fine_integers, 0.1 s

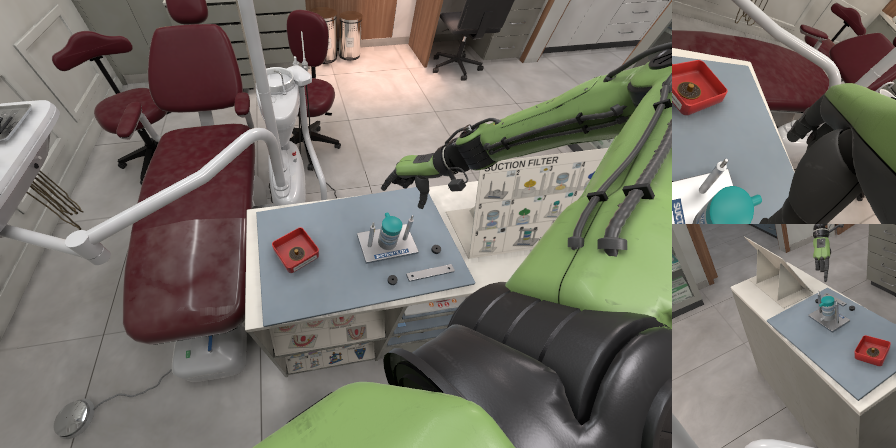R 450 -437 254, 3 3 -100, 89 44 4, 60, tips 15 -3 124, 15 100 125, 6 44 74, -10 40 66. Base. Camera 114 -37 813, 50 -30 -81, -52 -86 0
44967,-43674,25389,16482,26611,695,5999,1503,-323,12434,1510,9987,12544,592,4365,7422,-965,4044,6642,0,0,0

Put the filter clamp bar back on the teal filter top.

43274,-44992,23270,18171,25449,959,4423,1503,877,11634,1510,8787,12244,618,4371,7497,-990,3966,6662,1,0,-2
